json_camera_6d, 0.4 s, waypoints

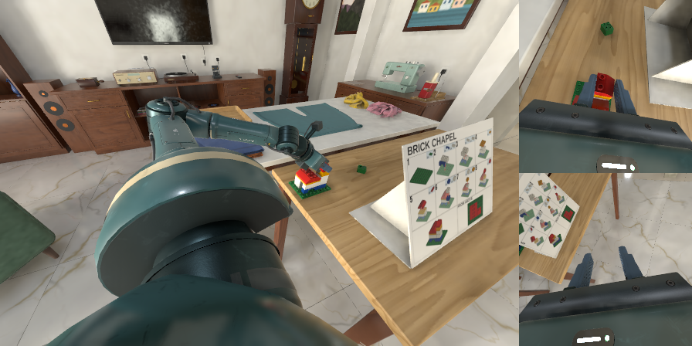R 535 178 -95, 48 15 87, 78 39 -50, 45. L 225 -25 602, 72 32 62, 38 56 -73, 31. Base. Head 69 37. Camera 1202, 0 -80 -60
{"right": {"position": [0.535, 0.178, -0.095], "rotation": [0.411, -0.909, -0.065, 0.778, 0.387, -0.496], "gripper": 0.045}, "left": {"position": [0.225, -0.025, 0.602], "rotation": [0.582, -0.762, -0.284, 0.383, 0.565, -0.731], "gripper": 0.031}, "base": [0.000, 0.000, 0.000], "head": [1.202, 0.651]}

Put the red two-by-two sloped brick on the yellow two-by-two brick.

{"right": {"position": [0.535, 0.178, -0.093], "rotation": [0.419, -0.906, -0.058, 0.774, 0.390, -0.500], "gripper": 0.045}, "left": {"position": [0.225, -0.017, 0.608], "rotation": [0.601, -0.754, -0.267, 0.384, 0.565, -0.731], "gripper": 0.018}, "base": [0.000, 0.000, 0.000], "head": [1.202, 0.651]}
